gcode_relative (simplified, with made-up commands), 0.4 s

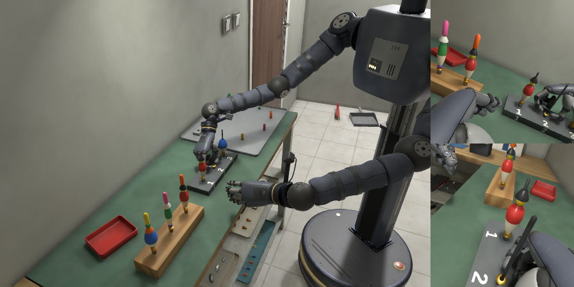R 674 -219 29, -14 35 -93, 90 44 3, 12, tips 18 27 106, 18 66 108, 7 43 72, -10 41 63, -22 40 57. L 665 14 111, -30 -79 -54, -92 38 -4, 96, tips 15 12 123, 21 -106 124, 4 -106 125, -12 -107 122, -28 -104 102. Base. Camera 1077 660 755, -36 -76 -54, -89 46 -5

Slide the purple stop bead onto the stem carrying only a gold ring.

T1 G91 G1 X4.3 Y-12.8 Z32.4 A0.0 B0.0 C0.0 S12.5
T1 M100 (middle) -1.0 -0.6 0.8
T1 M100 (ring) 0.3 -0.1 2.2
T1 M100 (little) 0.6 -1.1 2.1
